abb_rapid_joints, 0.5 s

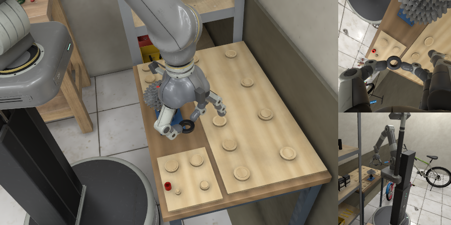R joints 25 25 7 122 -16 39 -65, 486 -147 963, 1 -1 -100, 75 66 0, 32, tips 0 -30 158, 30 95 176, 0 25 161, -30 95 176. Torso joints 822. Base. Camera 507 -669 1567, -8 68 -73, 99 0 -11
MoveAbsJ [25.1,24.6,7.1,121.6,-15.8,39.0,-65.0], vmax, fine, tool0;
g_MoveTo 32.2;
Set_thumb [0.0,-30.4,158.3];
Set_index [30.3,95.0,175.8];
Set_middle [0.0,25.1,160.5];
Set_ring [-30.3,94.6,176.3];
Set_torso [821.8];
Set_base [0.0,0.0,0.0];

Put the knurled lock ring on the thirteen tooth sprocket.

MoveAbsJ [31.6,16.8,20.7,125.6,-21.3,45.7,-107.0], vmax, fine, tool0;
g_MoveTo 17.7;
Set_thumb [0.0,-23.6,155.8];
Set_index [30.3,94.6,176.0];
Set_middle [0.0,14.3,156.1];
Set_ring [-30.3,94.4,176.3];
Set_base [0.1,0.0,0.0];
